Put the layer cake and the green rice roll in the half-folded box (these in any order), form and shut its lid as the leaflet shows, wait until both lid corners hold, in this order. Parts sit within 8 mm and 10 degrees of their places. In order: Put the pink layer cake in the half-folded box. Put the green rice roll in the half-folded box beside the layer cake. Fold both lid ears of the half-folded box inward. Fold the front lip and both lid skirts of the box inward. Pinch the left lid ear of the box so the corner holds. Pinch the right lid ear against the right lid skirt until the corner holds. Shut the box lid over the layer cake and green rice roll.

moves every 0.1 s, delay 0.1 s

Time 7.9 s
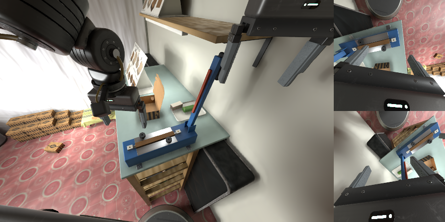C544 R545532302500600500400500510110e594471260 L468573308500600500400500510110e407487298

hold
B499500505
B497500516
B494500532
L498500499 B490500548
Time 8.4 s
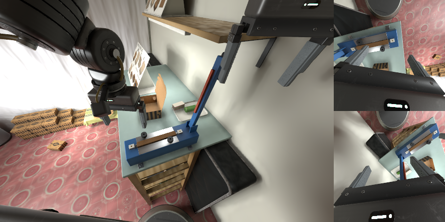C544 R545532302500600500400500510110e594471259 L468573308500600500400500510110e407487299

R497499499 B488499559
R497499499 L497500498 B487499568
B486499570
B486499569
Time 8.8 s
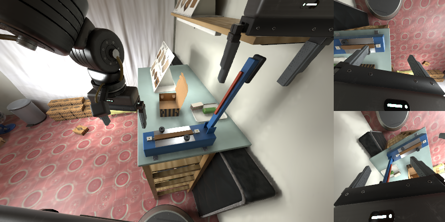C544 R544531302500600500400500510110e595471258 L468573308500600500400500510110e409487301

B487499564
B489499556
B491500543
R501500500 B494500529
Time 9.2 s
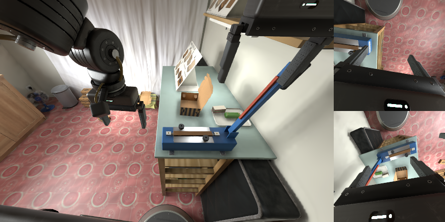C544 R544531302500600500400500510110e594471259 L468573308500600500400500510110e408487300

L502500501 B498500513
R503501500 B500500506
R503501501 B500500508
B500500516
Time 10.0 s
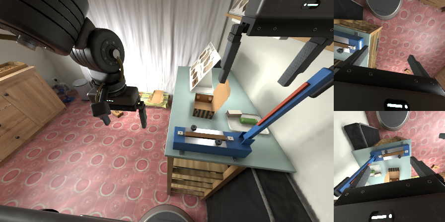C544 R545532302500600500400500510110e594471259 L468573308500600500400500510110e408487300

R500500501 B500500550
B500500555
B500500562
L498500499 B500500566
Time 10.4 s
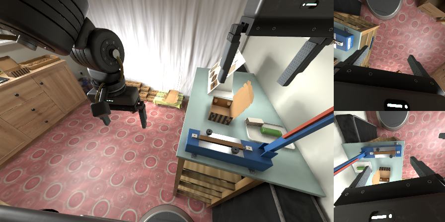C544 R544532302500600500400500510110e594471258 L468573308500600500400500510110e408487300

B500500571
B500500574
B500500576
B500500580
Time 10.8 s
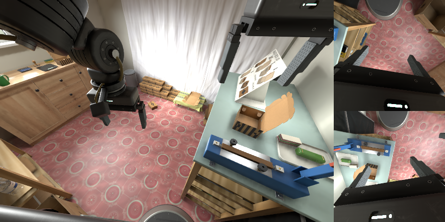C544 R544532302500600500400500510110e594471257 L468573308500600500400500510110e409487301

B500500583
B500500584
B500500584
B500500585
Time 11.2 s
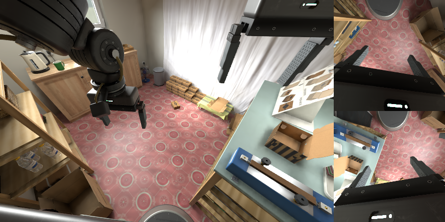C544 R544532302500600500400500510110e595471257 L468573308500600500400500510110e409487301

B500500584
B500500584
B500500582
B500500579
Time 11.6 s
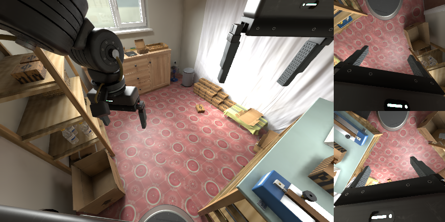C544 R544532302500600500400500510110e595471257 L468573308500600500400500510110e409487301

B500500577
B500500574
B500500568
B500500565
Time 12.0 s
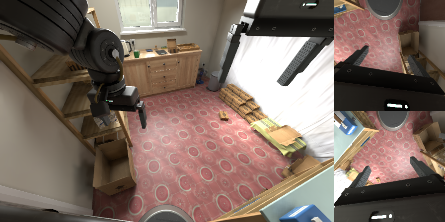C544 R544532302500600500400500510110e594471257 L468573308500600500400500510110e409487301

B500500559
B500500554
B500500549
B500500543
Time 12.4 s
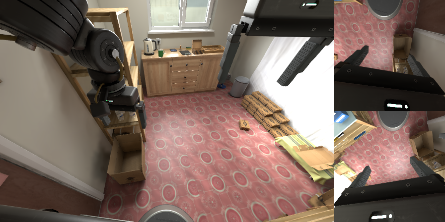C544 R544532302500600500400500510110e594471258 L468573308500600500400500510110e408487300

B500500535
L501499500 B500500529
R501500499 B500500521
B500500515
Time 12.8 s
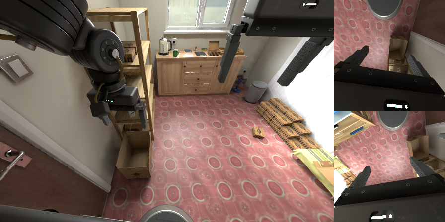C544 R544532302500600500400500510110e594471259 L468573308500600500400500510110e407487299

L501500500 B500500508
R501500500
R501500500
hold
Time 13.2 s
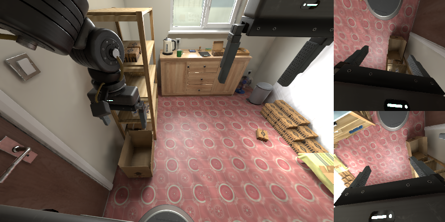C544 R545532302500600500400500510110e593471260 L468573308500600500400500510110e407487298

hold
hold
hold
B504500497
B510500491
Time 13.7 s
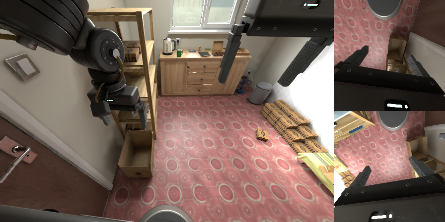C544 R545532302500600500400500510110e594471260 L468573308500600500400500510110e407487298

B517500485
B523500479
B530499473
B536499468
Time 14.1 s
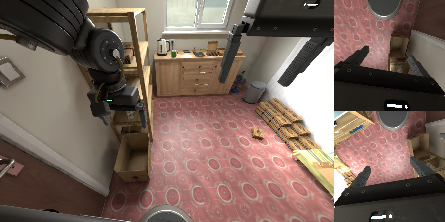C544 R545531302500600500400500510110e593471260 L468573308500600500400500510110e406487296

B541499464
L501500501 B546498459
R501500501 B551498453
B556497451
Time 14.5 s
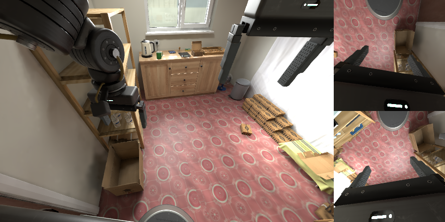C544 R545531302500600500400500510110e593471259 L468573308500600500400500510110e405487294

L502500501 B562497446
R502501502 B564497444
B566496442
B570496438
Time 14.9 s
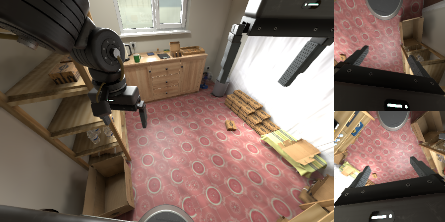C544 R545532302500600500400500510110e594471260 L469573308500600500400500510110e407487298

B571496439
B572496437
B572495435
L501500500 B573495435
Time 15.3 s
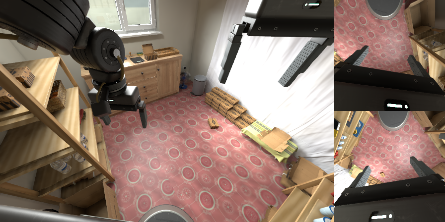C544 R545531302500600500400500510110e593471258 L469573308500600500400500510110e405487292

B572496438
R502500499 B571496439
B569496438
B568496440
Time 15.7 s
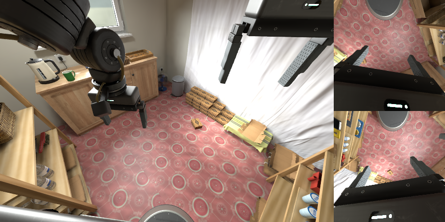C544 R545532302500600500400500510110e593471258 L469573308500600500400500510110e405487292

B565496444
B561496447
B555497452
B551497457
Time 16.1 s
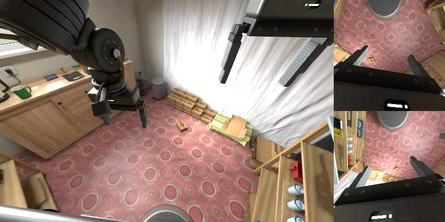C544 R545532302500600500400500510110e594471259 L469573308500600500400500510110e407487298

B546498461
B541498465
B535498469
B529498475
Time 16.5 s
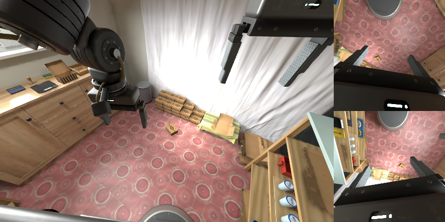C544 R545532302500600500400500510110e593471259 L469573308500600500400500510110e406487295

B523499482
R499499497 L499499497 B516499489
B509499493
hold
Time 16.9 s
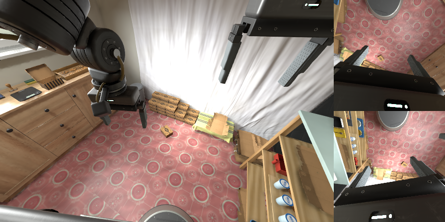C544 R545532302500600500400500510110e593471259 L468573308500600500400500510110e406487297

B501499494
B502499487
R501500500 B505499480
B507499476
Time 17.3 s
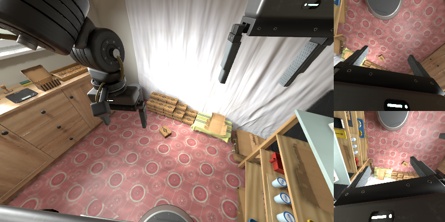C544 R545531302500600500400500510110e594471261 L469573308500600500400500510110e406487298

B509499472
B510499466
B512499461
R501500499 B514499455
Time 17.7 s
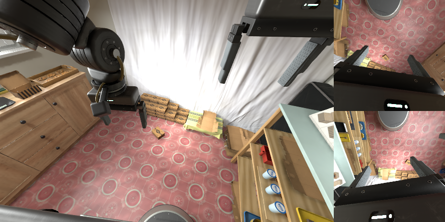C544 R545532302500600500400500510110e593471261 L468573308500600500400500510110e405487296

R502500500 B515498451
B517498446
B519498441
L501500500 B519498439
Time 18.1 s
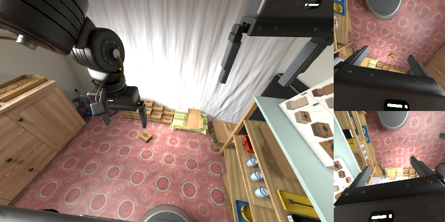C544 R545531302500600500400500510110e593471261 L468573308500600500400500510110e405487295

L501500500 B520498434
B522498429
B523498427
B523498427
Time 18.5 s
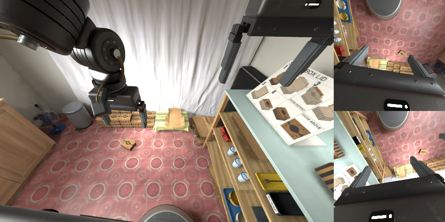C544 R545531302500600500400500510110e593471261 L469573308500600500400500510110e405487295

B524498423
R501500499 B524498422
B524497422
B525497421
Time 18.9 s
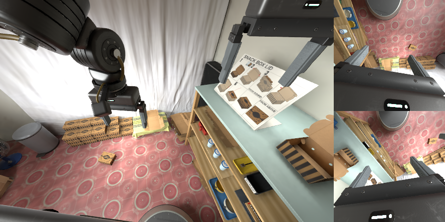C544 R545532302500600500400500510110e593471261 L469573308500600500400500510110e404487294

B525497421
B524498424
B524498422
B524498423
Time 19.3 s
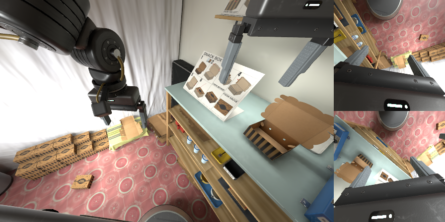C544 R545532302500600500400500510110e592471261 L469573308500600500400500510110e404487294

B524498423
B523498425
B522498429
B522498431
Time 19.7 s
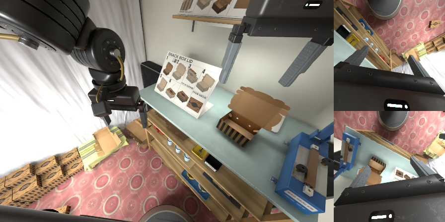C544 R545532302500600500400500510110e592471261 L469573308500600500400500510110e404487294

B520498436
B519498439
B518498442
B516498447
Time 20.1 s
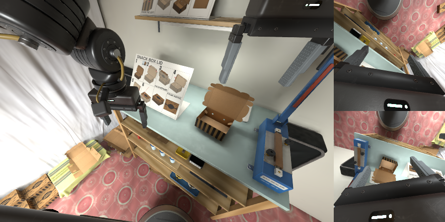C544 R545532302500600500400500510110e593471261 L469573308500600500400500510110e405487295

B515499451
B514499456
B512499462
B510499466
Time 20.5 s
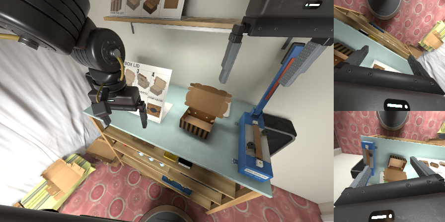C544 R545532302500600500400500510110e593471260 L469573308500600500400500510110e405487296

R498499499 B508499471
L499499499 B506499477
B505499482
R499500500 L498500499 B503499488
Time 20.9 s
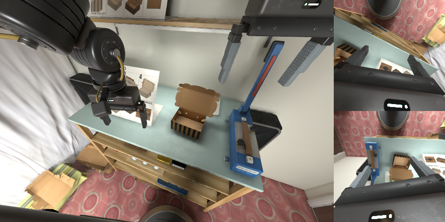C544 R545532302500600500400500510110e593471260 L468573308500600500400500510110e406487297

B501499494
hold
hold
hold
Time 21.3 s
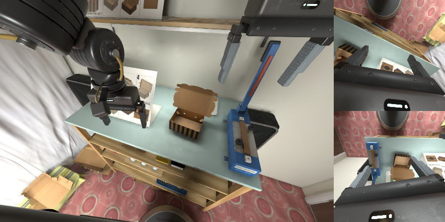C544 R545532302500600500400500510110e594471260 L468573308500600500400500510110e406487298

hold
hold
hold
hold
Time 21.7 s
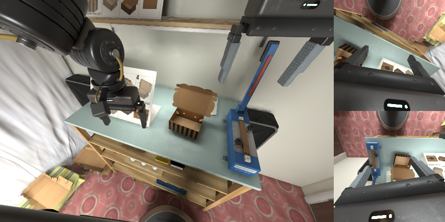C544 R545532302500600500400500510110e593471260 L468573308500600500400500510110e406487298

hold
R497509505501489500500e498499500 L499499504502489499500 B500500500
R494518511501478499500e497500504 L498499509504478498500
R491526516501469499500e495504513 L497499513505469497500
R489530519502464498500e496509523 L496499515505464496500
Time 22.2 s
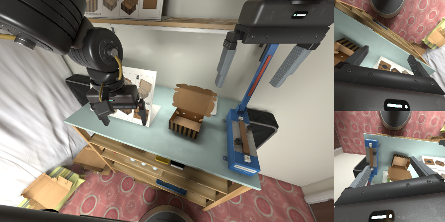C544 R543535304501600501400501495110e593471261 L468573309501600503400501495110e405487298

R489532521502462498500e495511526 L496498516505461494500
R489532521502461498500e493510524 L496498516505461493500
R490531520501462498500e490509521 L496498515505461493500
R489531519501461497460e488508521 L496498515505461492460
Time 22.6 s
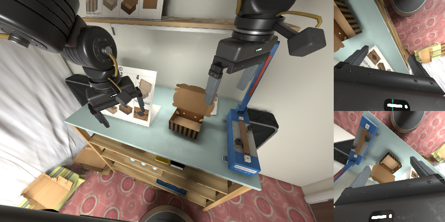C544 R539548312502600504416504446110e590474270 L466572315505599511417510445110e402488297

R489531519502462497460e487508521 L496498515504462491460
R489532520502461497460e486509520 L496498515504462490460
R489532520501462497500e485510520 L496498515503462489500
R490531520501462496460e483511520 L496497515503462489500
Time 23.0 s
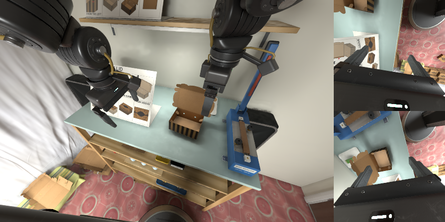C544 R535561320504600507458508410096e584478279 L465571322508597521460522411110e399489296

R490531520501462496469e482511519 L496497515503463488460
R489531520501462496500 L496498515503463487460
R489531519500462495500 L496498515502463485469
R489532520500461495500 L496498516502463484500
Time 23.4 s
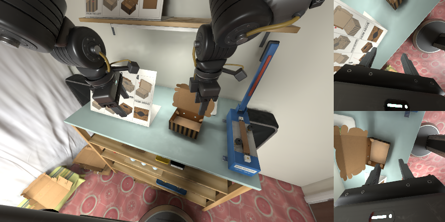C544 R530574328505599510511509401051e577483287 L463570328511595530514528405062e396490296

R489532520501462495500e478513516 L496498516502464484500e493503498
R490533519501462495500 L496498515501464484500
R491534517500463494500 L496497514501465483500
R492534516500464494500 L497497514501466482500
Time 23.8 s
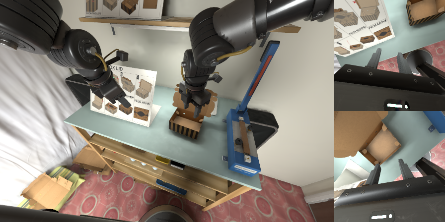C544 R526587336507599513561506421051e568489294 L461570335515591539565521427045e393492295

R493532512500471495500 L497498513500471484500
R496526508500480497500e495519516 L497499511500477487500
R498515503500489498500e501514511 L499499506500487492500
R500505501
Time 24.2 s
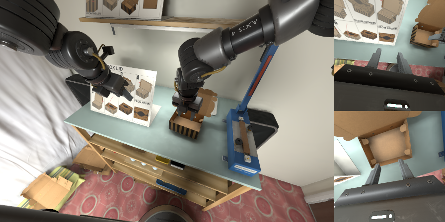C544 R523601341508599515588500453051e562496301 L460569340517587546592502461045e390495296

hold
L500499499501500500500
hold
hold
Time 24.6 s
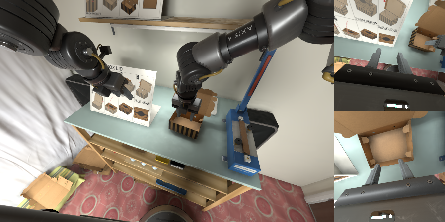C544 R523602342508598515590500456051e562498303 L460569341518587547594500465045e389495296

R502517502
R503533503e502525518
R502540502e504533522
R500533498 L500500501
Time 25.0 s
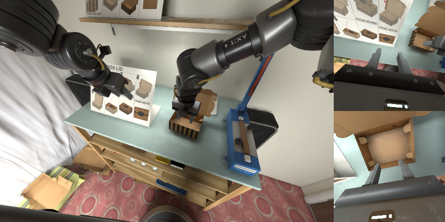C544 R523608343508598515590499456051e562503306 L460568341518586547594500465045e389495296

R496520491
R493507484
R490500480
R490499480
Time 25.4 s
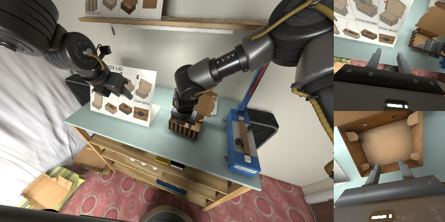C544 R522617339508598515590500456051e561510310 L460569340518586547594500465045e389495295

R492500483
R493500486
R496500491
hold
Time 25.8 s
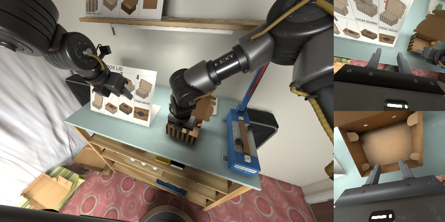C544 R519617332508598516590500456051e559509309 L460569341518586547594500465045e389495296

hold
hold
hold
R500482500
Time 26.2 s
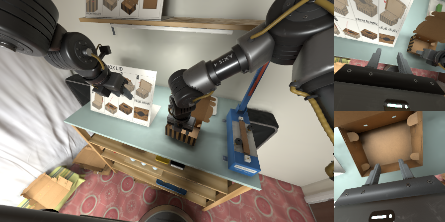C544 R518617332508598516590500456051e559509309 L460569341518586547594500465045e389495296

R500463500e507473484
R501447501502500500500e510462476
R504442504504501501500e513462473
R512444515507508503500e522468475
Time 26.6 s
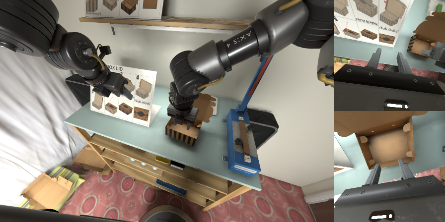C544 R518602332508598517590501456051e561500304 L460569341518586547594500465045e389495296

R522450526510516506500e530477479
R530456536509521509500e535485484
R536461541507522510506
R539465543504519508500
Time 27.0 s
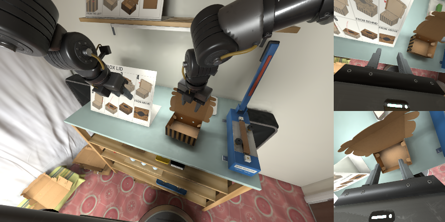C544 R528581343504596528577515438051e572489295 L460569341518586547594500465045e389495296

R540470544501515506500
R538482546499507503500
R534497547499499500500
R526518546500490496500e499526524
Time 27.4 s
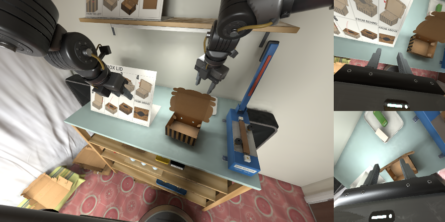C544 R542571359501596528564521426057e582490294 L460568341518586547594500465045e389495296

R518535544501483492500e496536530 L500500500
R510549539502478489500e494543532
R505556535504475488500e493546531
R501559530504475488500e492546528
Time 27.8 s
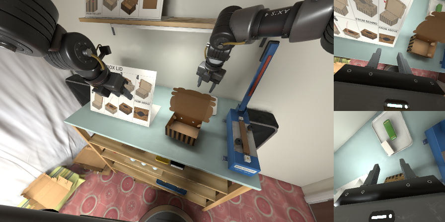C544 R551586378505595529582513445057e581503305 L460569340518586547594500465045e389495296

R499558526504476488500e491547525
R498550520503481490500e491540519
R498540514502487493500
R497523507502493496500
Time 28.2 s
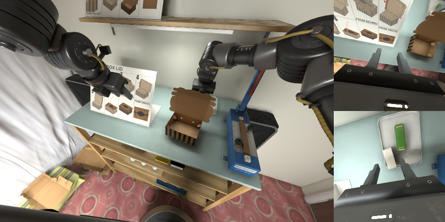C544 R551608389509593535596502471057e578521315 L460569340518586547594500465045e389495295

hold
hold
hold
hold
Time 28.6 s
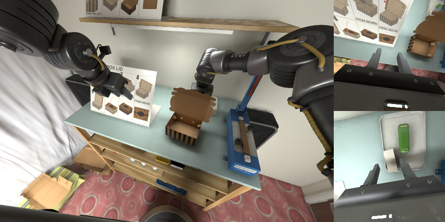C544 R550611390510593536597500475057e576525317 L460569340518586547594500465045e389495296

R502515502497499501500e501516505
R503529504494498502500e499527508
R503535504494498502500e496531509
R501528504
